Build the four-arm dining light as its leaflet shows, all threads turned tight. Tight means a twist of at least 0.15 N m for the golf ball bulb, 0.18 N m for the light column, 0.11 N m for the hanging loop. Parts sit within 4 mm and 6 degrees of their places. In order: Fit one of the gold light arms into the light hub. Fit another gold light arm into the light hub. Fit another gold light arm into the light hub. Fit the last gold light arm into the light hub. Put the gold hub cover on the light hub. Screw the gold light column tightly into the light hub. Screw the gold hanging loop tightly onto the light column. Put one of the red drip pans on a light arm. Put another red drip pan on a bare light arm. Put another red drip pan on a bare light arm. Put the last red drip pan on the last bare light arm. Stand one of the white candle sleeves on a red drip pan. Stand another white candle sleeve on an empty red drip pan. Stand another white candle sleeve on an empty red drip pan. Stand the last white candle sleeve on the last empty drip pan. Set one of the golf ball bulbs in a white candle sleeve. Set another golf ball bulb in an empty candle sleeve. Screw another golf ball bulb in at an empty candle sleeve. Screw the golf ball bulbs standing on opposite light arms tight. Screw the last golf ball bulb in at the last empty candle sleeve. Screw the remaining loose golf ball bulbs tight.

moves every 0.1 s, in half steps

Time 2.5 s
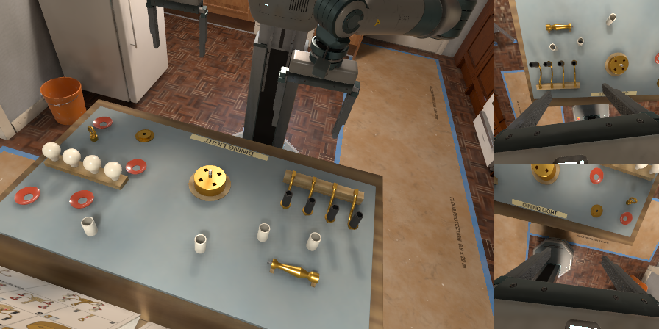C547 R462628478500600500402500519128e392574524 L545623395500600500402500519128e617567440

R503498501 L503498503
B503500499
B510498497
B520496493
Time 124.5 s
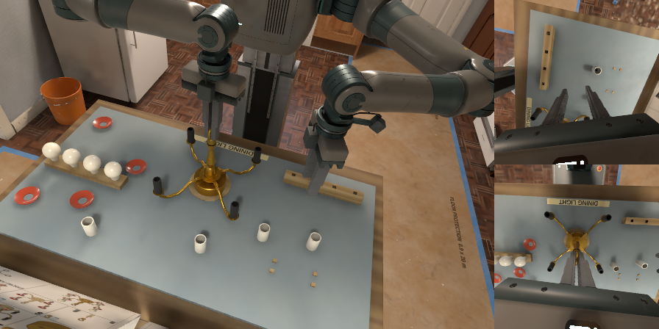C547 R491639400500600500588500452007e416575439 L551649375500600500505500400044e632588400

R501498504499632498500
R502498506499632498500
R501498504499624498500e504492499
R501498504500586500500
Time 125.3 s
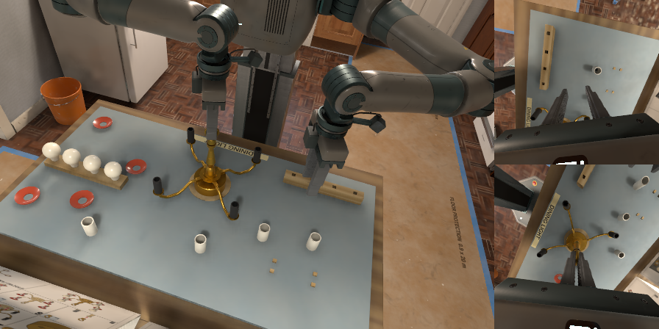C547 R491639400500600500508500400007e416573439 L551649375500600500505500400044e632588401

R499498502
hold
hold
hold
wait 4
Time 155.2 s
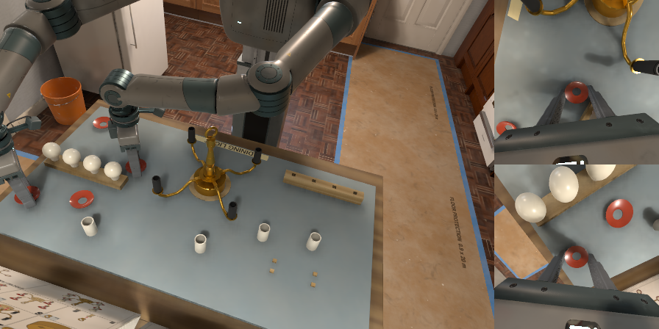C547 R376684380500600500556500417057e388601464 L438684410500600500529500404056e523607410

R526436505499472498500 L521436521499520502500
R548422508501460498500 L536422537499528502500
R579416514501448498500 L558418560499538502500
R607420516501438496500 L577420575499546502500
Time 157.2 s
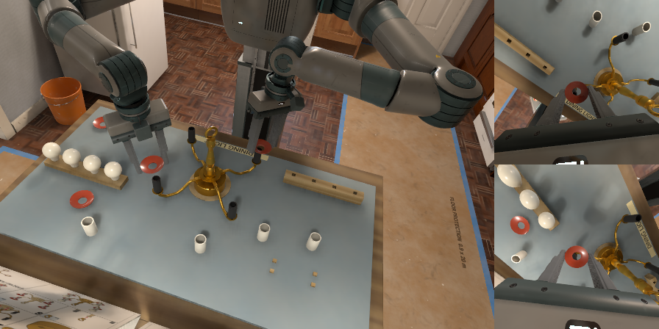C547 R456659391509600504588490546057e396591454 L525657411491599495414490451056e612591393

R499498502500500500500 L525516493
hold
L502500501
hold
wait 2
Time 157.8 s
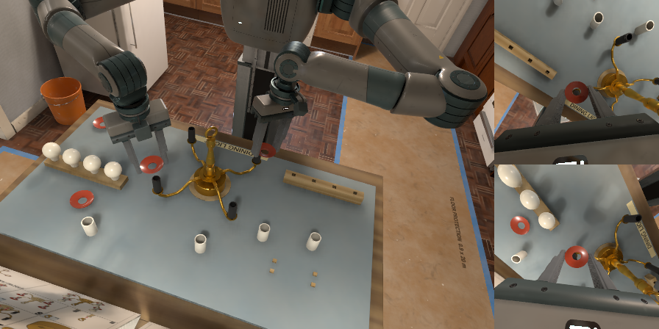C547 R455659391509600504588490546057e396591454 L528659410491600495412490453056e616592394

hold
R497498503 L497500503
hold
hold
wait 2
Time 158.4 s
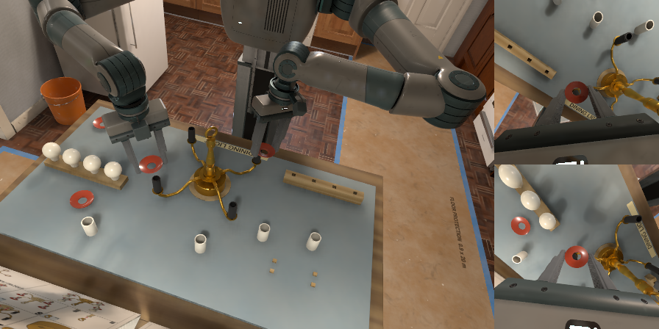C547 R455659391509600504588490546057e395591454 L527659410491600495412490453056e615592394

hold
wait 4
R503498495501500498500 L497498511497502505500
R507500488503500495500 L493498519496502507500
R511502480503500491500 L491500526495500510500
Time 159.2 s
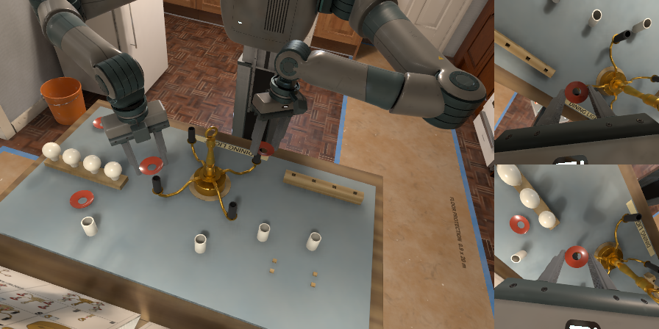C547 R455659390510599505588488546057e396592453 L527659412489599494412488454056e616592394

R512504478505500490500 L490504528495500510500
R510504478505500490500 L490506528497500509500
R509506483504500493500 L490506524496500507500
R505506490 L494506516497500505500
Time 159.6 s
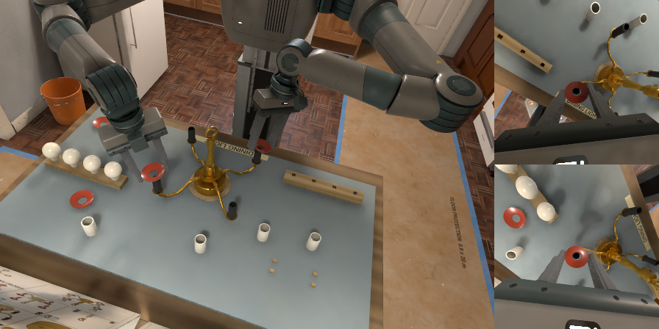C547 R457660385516598509587481545057e399593451 L525660416483598491413481454056e615595394

R505506494499500496500 L497506511
R502508499499500498500 L498508507499500502500
R500512500 L499512504
R501514502 L499514502
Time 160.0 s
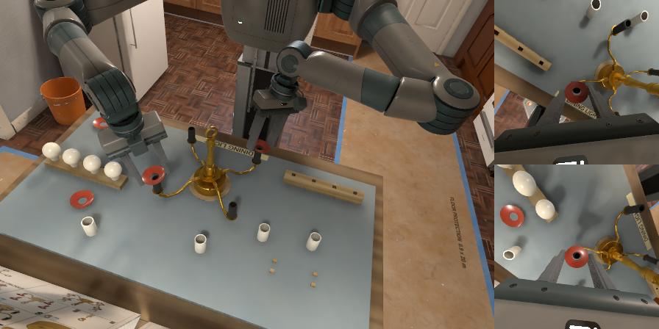C547 R457662384518598509587480545057e400595450 L524662417482598491413480454056e615597394

R503512503 L498512501
R506508505499500502500 L496508499501500498500
R506504505497500505500 L496504499503500495500e488496495
R506502505495500510500 L496502499505500490500e474486491
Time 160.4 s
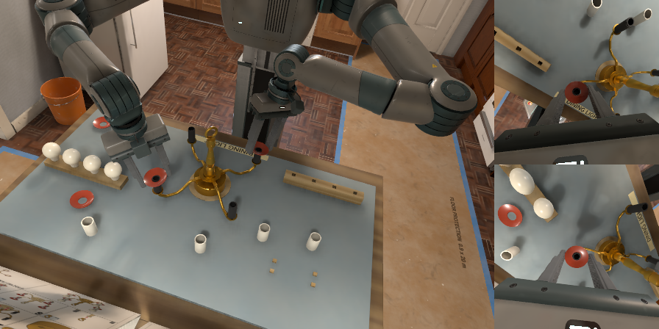C547 R458664385516598508587483546057e400596450 L524664417484598492413482454056e614598394

R503502503492500515500 L496504501508500485500
R501504504491500517500 L496506501509500483500
R501508504491500517500 L499506502509500483500
R499510502492500515500 L499508504508500485500
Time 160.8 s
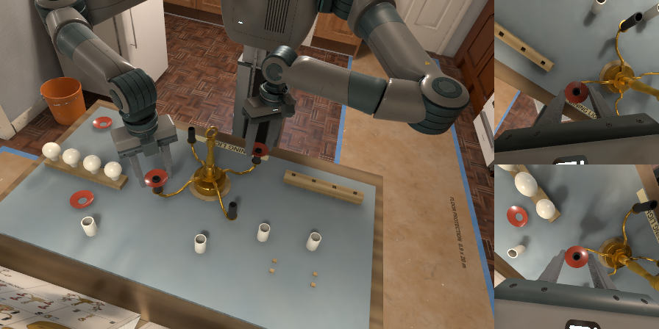C547 R458665385506600503588494546057e401594449 L524665416494600497412493453056e608595392

R499510502493500512500 L501510504507500488500
R498514501 L501516504
R500518500 L501520504
R502524499 L501524502
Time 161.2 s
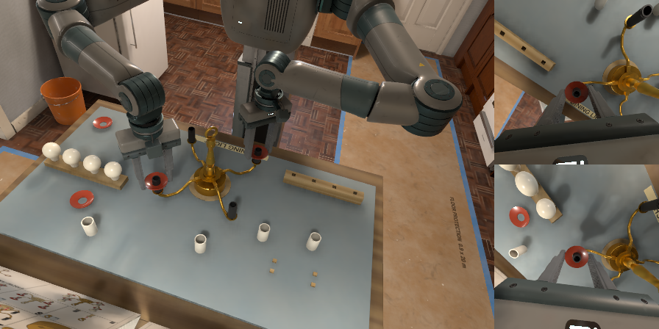C547 R458667384500600500589500546057e402594449 L524668417500600500412500453056e605596392

R503528497 L501528502
R503528497 L501528502
R503524497 L501524502
R502518499 L501518502
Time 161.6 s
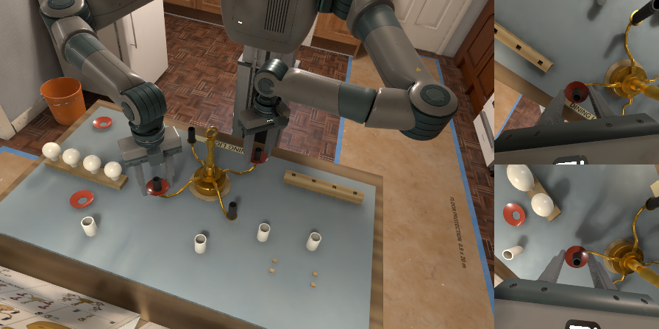C547 R459673384501600500589500546057e403597448 L524673417500600500412500453056e605600392

R500512500 L501512502
R501506502 L501506502
hold
hold
hold
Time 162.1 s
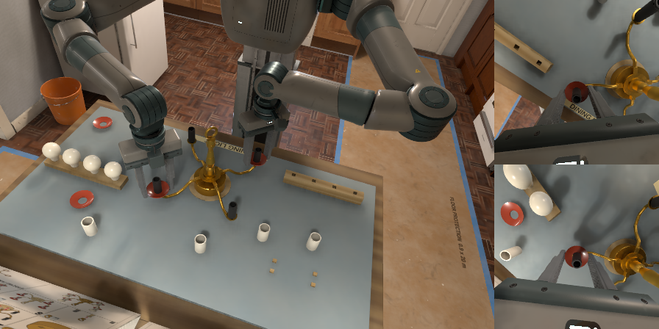C547 R459674384500600500589500546057e403598448 L524674417499600500412500453056e605601392

R501498502500500500523 L501500502500500500516
hold
hold
hold
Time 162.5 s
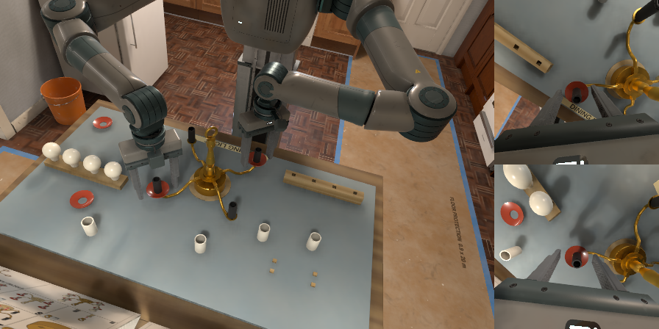C547 R459674383500600500589500546080e403598448 L524675417499600500412500453072e605601392

R501486502 L499486502
R501468502 L499468502
R501446502 L501448502
R499434504 L501434504
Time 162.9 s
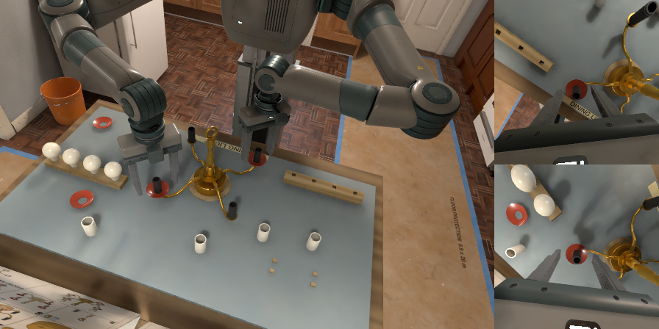C547 R459669383500600500589500546080e403596448 L524669417499600500412500453072e605598392

R494432502500504500500 L506426498
R484440501500512500500 L512424486
R458456498501524502500 L531428464
R426470497500538500500 L554434438
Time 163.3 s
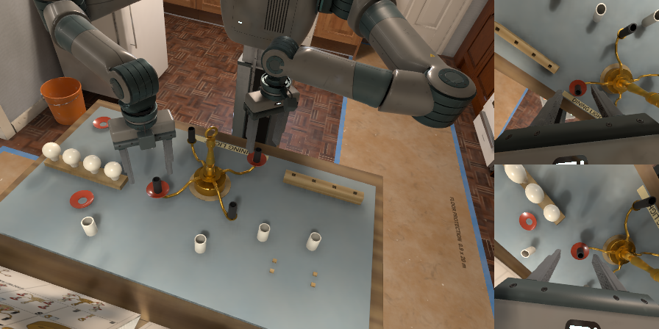C547 R454659383500600500593500538080e401590449 L527656413499600500411499453072e608590392

R392488495500552500500 L572442414e591456525
R367502494500562500500 L586454397e600466533
R355522491500568500500 L592462389e594474537
R353540492500570500500 L597472385e584482537
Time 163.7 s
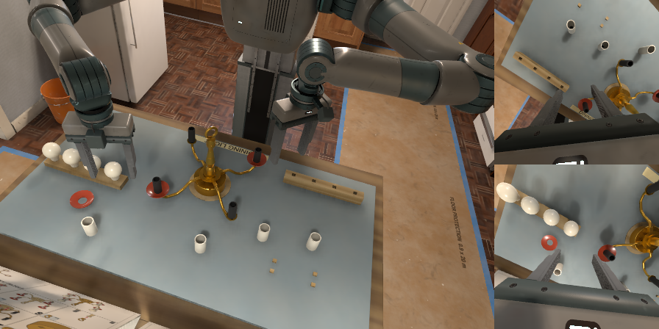C547 R431660381501600500600499500080e393590456 L542648394499600500412499453072e625584397

R368556491500568500500 L599478383
R389566493501562502500 L599486383
R420564497501550502500 L599490383
R449556498499536502500 L597496383
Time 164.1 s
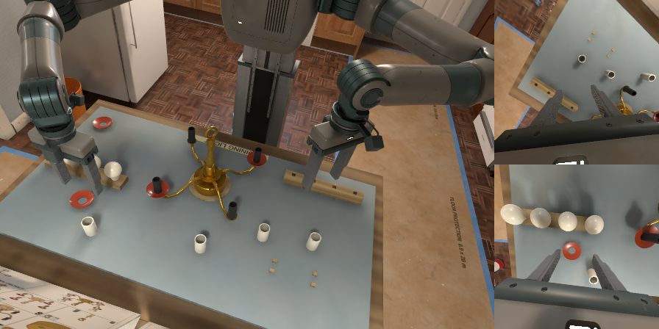C547 R414670380501600501595499468080e389596461 L557646376499600501412500453072e638582404

R473538500499522502500 L591502391
R488520502 L582510403
L564514422
L546516444
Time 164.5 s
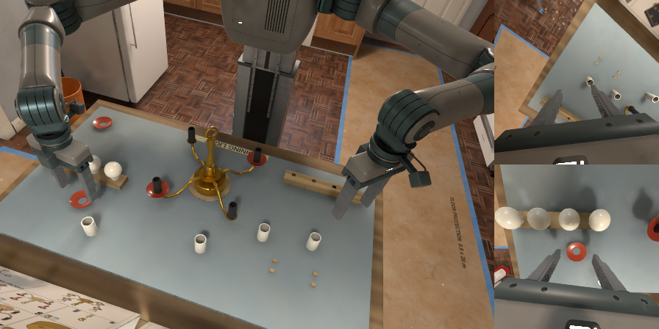C547 R410676380500600500591500459080e389598462 L573647356499600501412500453072e643583406

L528512467
L512506484
hold
hold
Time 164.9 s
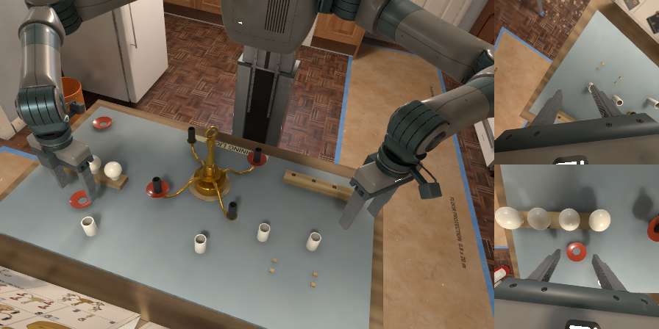C547 R410676380500600500591500459080e389598462 L576649353499600501412500453072e643584407

L499498502
hold
hold
R501508502
R499522502
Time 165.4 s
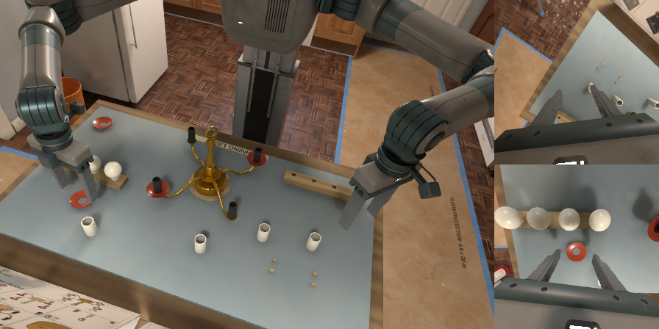C547 R410676380500600500591500459080e389598462 L576649353499600500412500453072e643584406

R499536504
R499540504
R501536502
R501528502
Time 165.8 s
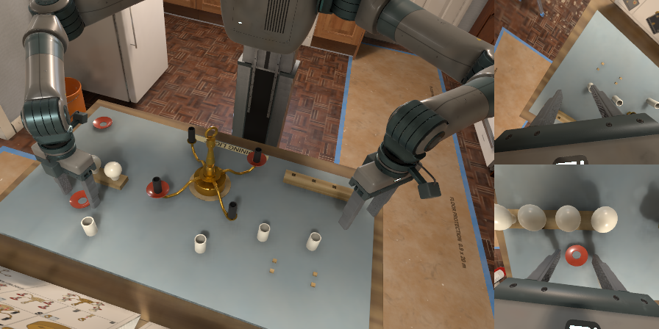C547 R410683380500600500591500459080e390602462 L576649353499600500412500453072e643584406

R501516502
R499506502
hold
hold
hold
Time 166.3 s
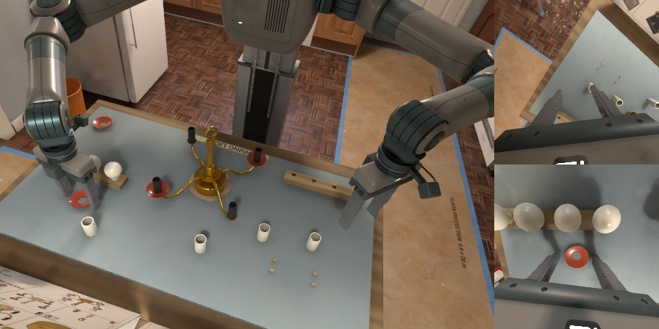C547 R410685380500600500591500459080e390603462 L576649353499600500412500453072e643584406

R501498502499500498471
hold
hold
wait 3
R501494502
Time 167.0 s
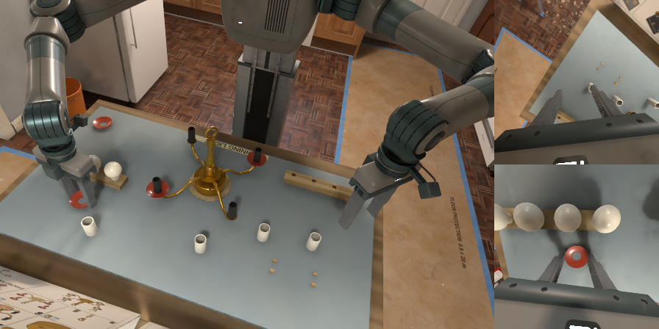C547 R410685380501600500591500459056e390603462 L576649353499600500412500453072e643584406

R503480503500502500500
R507460502501506502500
R525440501501510502500
R550426500502514501500
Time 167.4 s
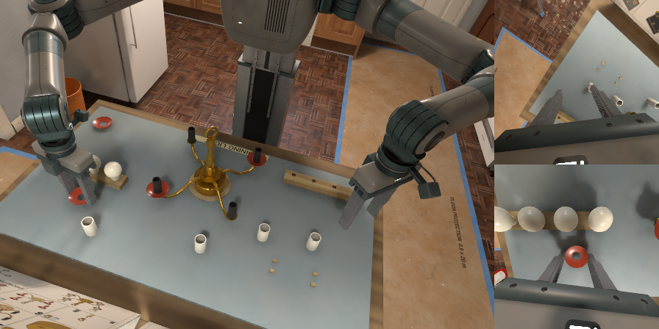C547 R411681380500600500590500457056e390600462 L576649353499600500412500453072e643584406

R582422496502518501500
R609424495502522501500e538464453
R625432494502524501500e550466443
R633440492504524501500
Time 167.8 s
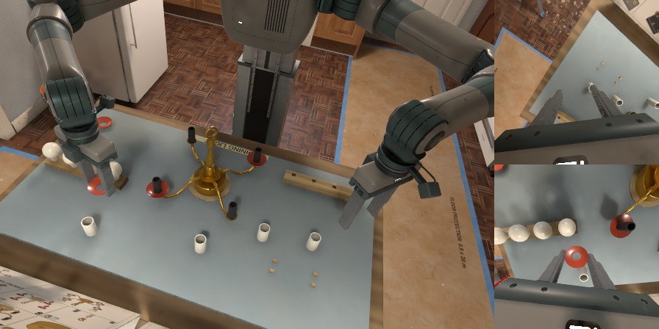C547 R429666378499600501584502445056e394594455 L576649353499600500412500453072e643584406

R636450493504524501500
R639456492502524501500
R641462491503524503500
R641466491503524503500
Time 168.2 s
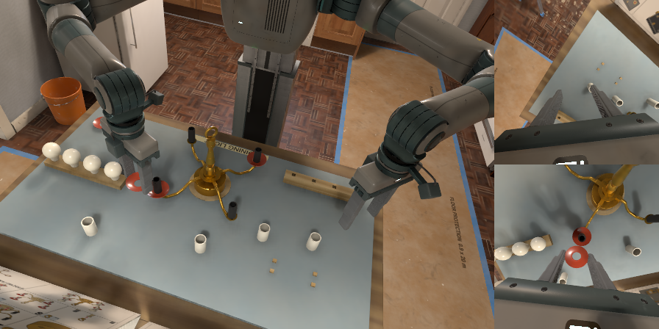C547 R450659376498600503576504435056e407590445 L576649353499600500412500453072e643584406

R644472493502524501500
R644476492502524501500
R644482492501522502500
R641488491501522502500
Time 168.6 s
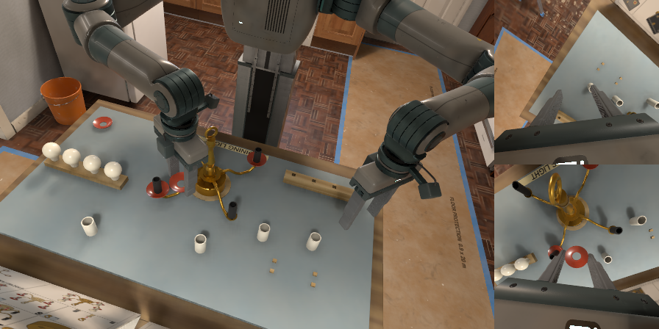C547 R479654374497600506564507423056e424588434 L576649353499600500412500453072e643584406

R641496491501522502500
R638504492501522502500
R624512494501520502500
R603518496501518502500
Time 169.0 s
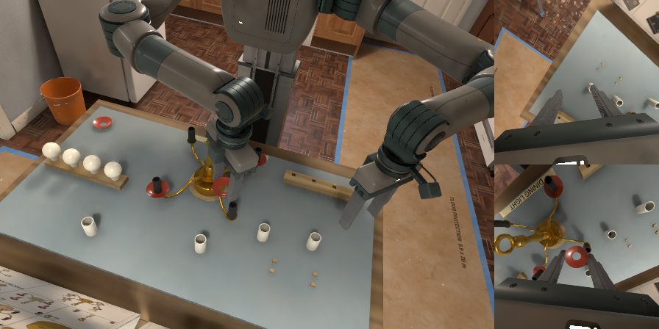C547 R504655372496600508553509415056e445588427 L576649353499600500412500453072e643584406

R574520497501514502500
R550520500500510500500
R525512501
hold
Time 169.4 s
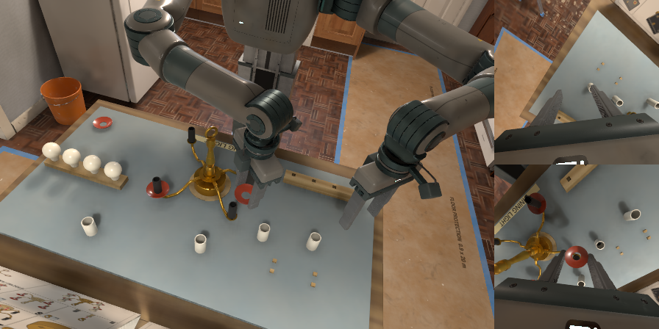C547 R515658371496600509546510412056e456590425 L576649353499600500412500453072e642584406

hold
hold
hold
R499498504501500502500
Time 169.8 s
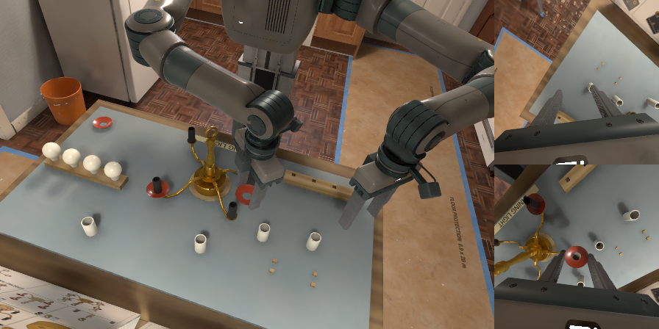C547 R515659371496600509546509412056e456590425 L576649353499600500412500453072e643584406

hold
hold
R499498502
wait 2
R491498497502500501500
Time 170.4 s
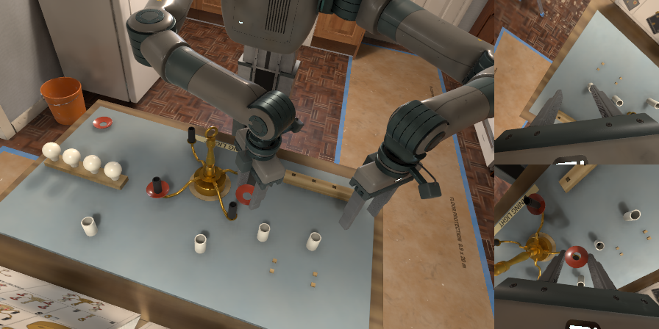C547 R515659371495599509546510412056e457590425 L576649353499600500412500453072e643584406

R481498493505500503500
R471500488507500504500
R467502487510500505500
R469504488510500505500
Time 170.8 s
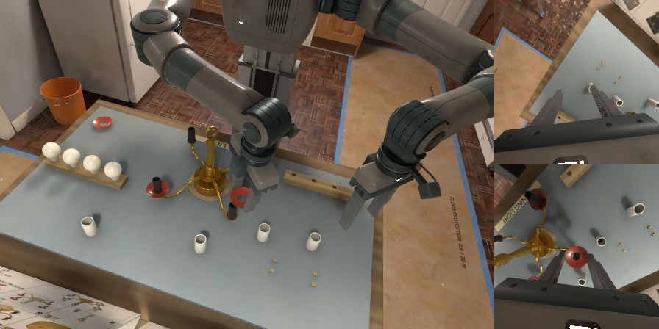C547 R512659369494599513546514412056e460590425 L576649353499600500412500453072e643584406

R474506491507500504500
R482506495503500503500
R489506497501500504500
R494508500
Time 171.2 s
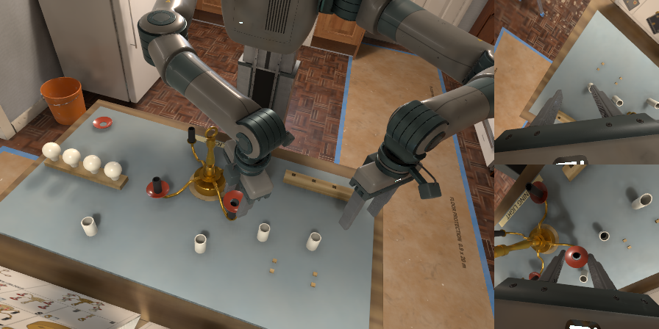C547 R508660367491598517545519413056e463590425 L576649353499600500412500453072e643584406

R497512503
R497512505
R497512505
R496508507499500498500
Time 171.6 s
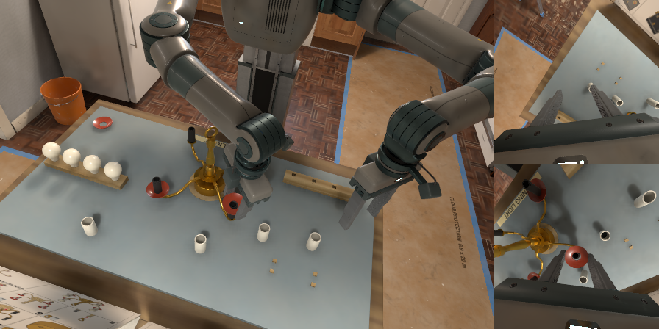C547 R508662367490598517545520413056e464591425 L576649353499600500412500453072e643584406

R495504510497500497500
R494502508490500495500
R495502506484500490500
R497504505480500489500
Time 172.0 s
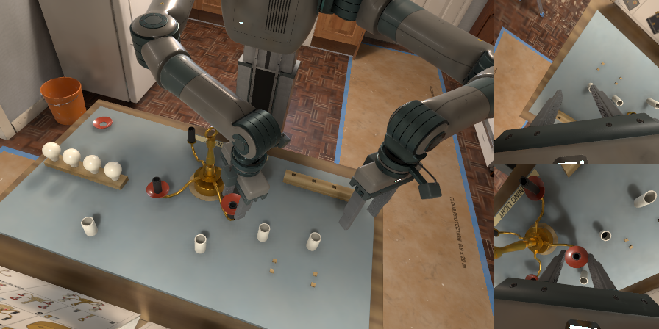C547 R507664368492599514546516412056e457592426 L576649353499600500412500453072e643584406

R499506504482500489500
R501508502484500490500
R502510501488500493500
R502514501
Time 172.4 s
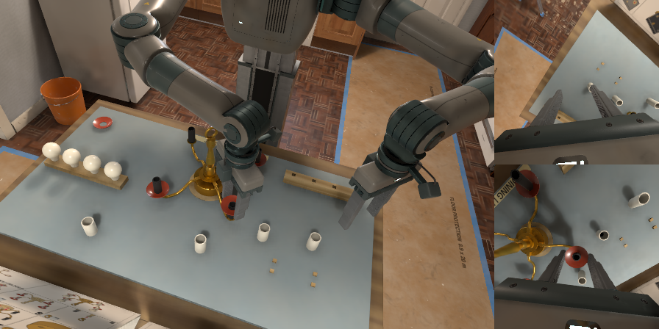C547 R507666368499600502546502411056e447594427 L576649353499600500412500453072e643584406

R501520504
R501524504499500498500
R501528504
R501526504
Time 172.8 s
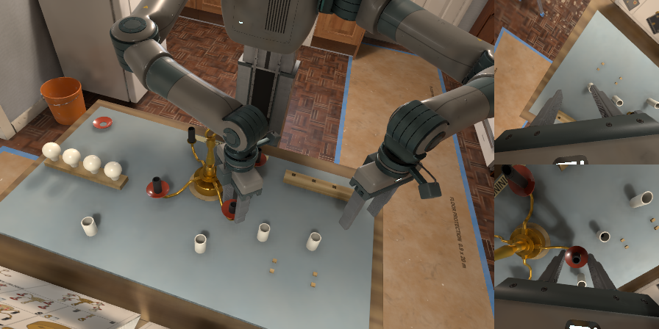C547 R508670368500600501546501411056e447597428 L576649353499600500412500453072e643584406

R501524504
R501518504498500501500
R501512504
hold
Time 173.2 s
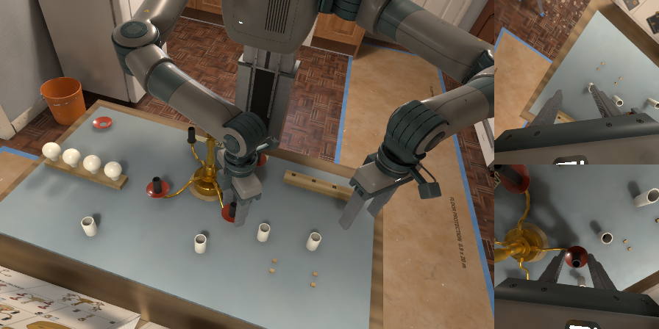C547 R508674368499600500546500411056e447599428 L576649353499600500412500453072e643584406

hold
hold
R499498502500500500525
hold
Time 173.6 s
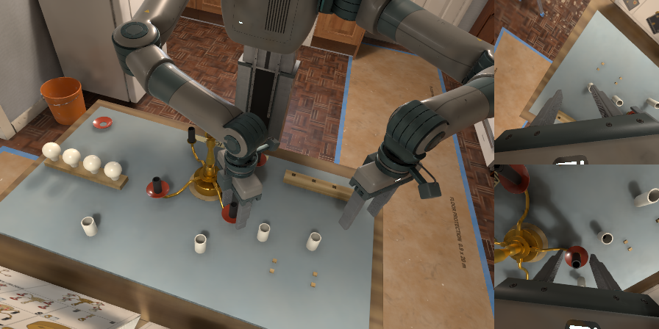C547 R508674368499600500546500411080e447599428 L576649353499600500412500453072e643584406

R499498502
hold
R499494502
R499480502
R499460504
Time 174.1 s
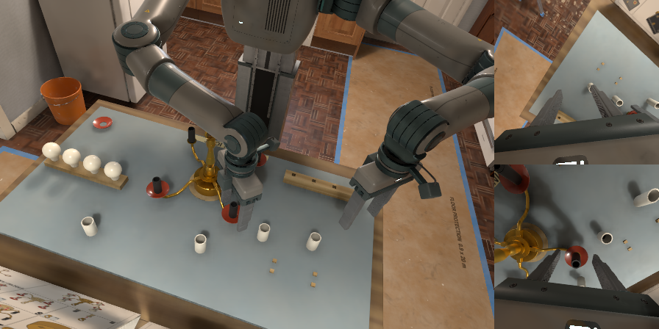C547 R508673368499600500546500411081e447599428 L576649353499600500412500453072e643584406

R499442504
R497434505
R489438505
R478452511
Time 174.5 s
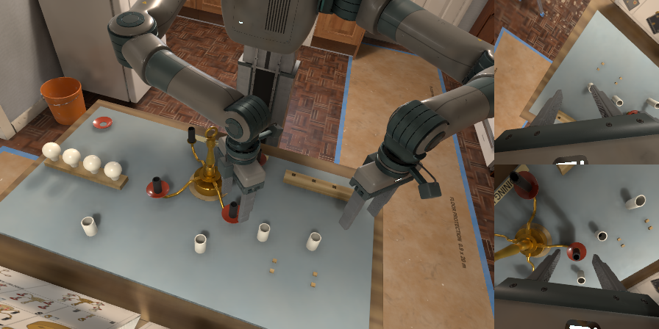C547 R508663368499600500546500411081e446593427 L576649353499600500412500453072e643584406

R451466519
R427476528
R397484541
R380488553
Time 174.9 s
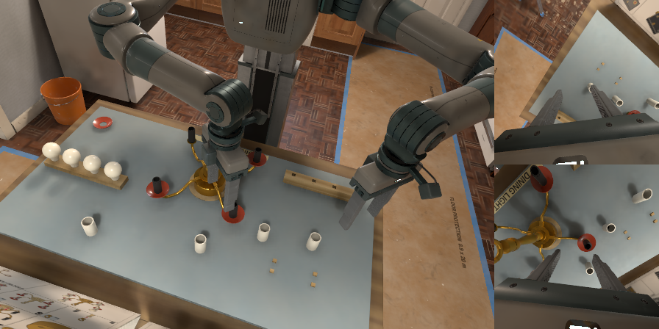C547 R497658372499600499546500411081e434591431 L576649353499600500412500453072e643584406

R368490562
R368494569
R368498575
R372500580502500499500
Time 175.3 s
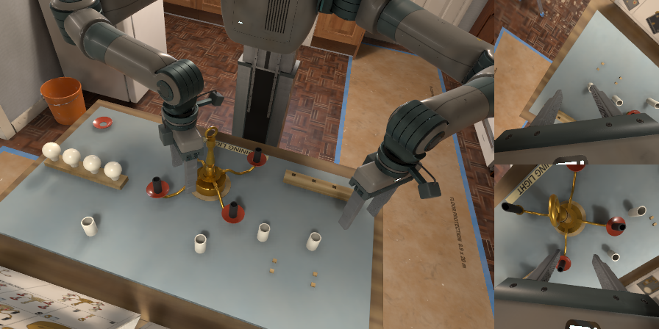C547 R476657382500600499546499411081e411591442 L576649353499600500412500453072e643584406

R375504585
R379506590
R382508596
R386508601
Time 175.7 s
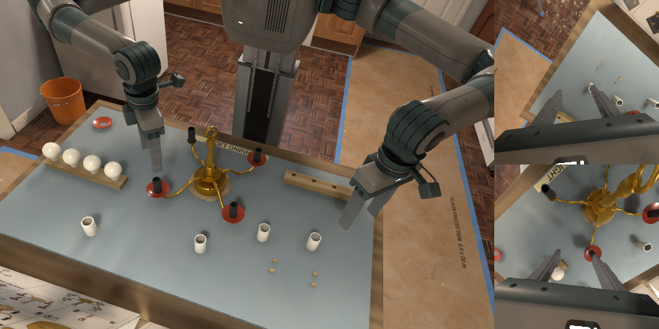C547 R452658398500600499546499411081e391592459 L576649353499600500412500453072e643584406

R392510605e412502612
R395514609e418500618
R400518613e428502622
R403520617e434502628
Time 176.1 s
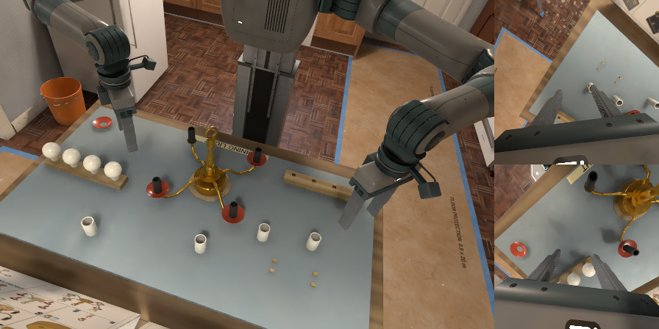C547 R433661417500600499546499411081e375592481 L576649353499600500412500453072e643584406

R408522617e441498632
R410526617 Le492496494
R413530616
R417536613
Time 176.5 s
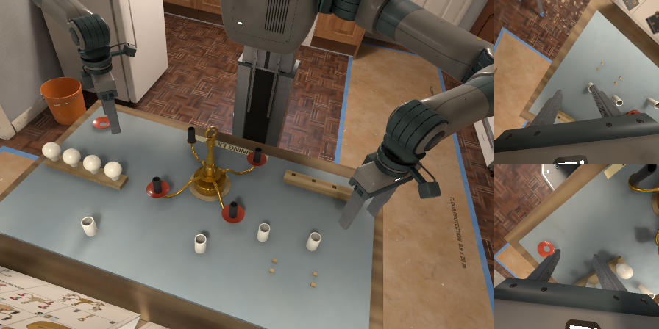C547 R416666438500600499546499411081e365591506 L576649353499600500412500453072e643583406

R425540600
R437540582
R453534558
R468528539
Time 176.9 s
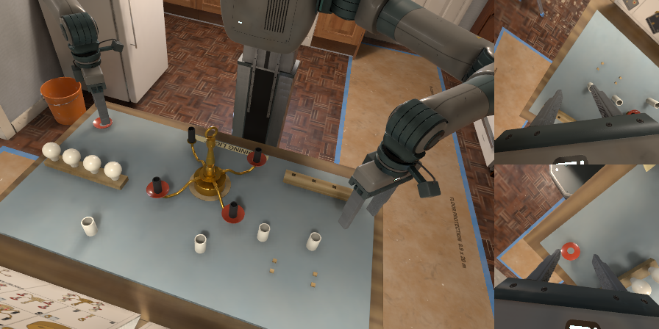C547 R404673453500600500546500411081e362592526 L576649353499600500412500453072e643583406

R483516520
hold
hold
R501498502
hold
